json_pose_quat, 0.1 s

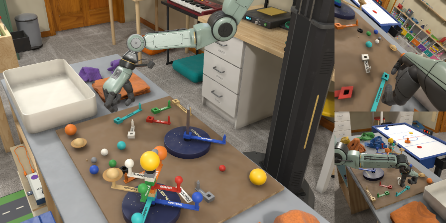R 690 81 821, -7 1 -100, 83 56 -5, 22, tips 22 28 129, 22 85 130, 8 53 89, -13 48 80. Base. Camera 691 1274 1543, -13 -84 -53, -99 16 0
{"arm": {"position": [0.690, 0.081, 0.821], "rotation": [0.032, -0.470, -0.882, 0.014], "gripper": 0.022, "thumb": [0.022, 0.028, 0.129], "index": [0.022, 0.085, 0.130], "middle": [0.008, 0.053, 0.089], "ring": [-0.013, 0.048, 0.080]}, "base": [0.000, 0.000, 0.000]}

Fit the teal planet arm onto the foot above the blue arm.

{"arm": {"position": [0.715, 0.078, 0.807], "rotation": [0.015, -0.444, -0.896, 0.023], "thumb": [0.022, 0.027, 0.129]}}
